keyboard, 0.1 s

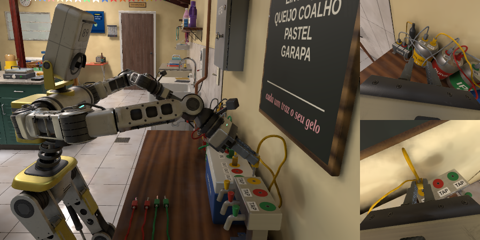R 197 295 664, 79 57 -22, -27 0 -96, 17. L 3 299 1355, 81 48 34, 39 -1 -92, 32. Base. Camera 553, 1 28 96, 100 -2 0

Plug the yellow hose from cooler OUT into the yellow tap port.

R> f3 l1 x17
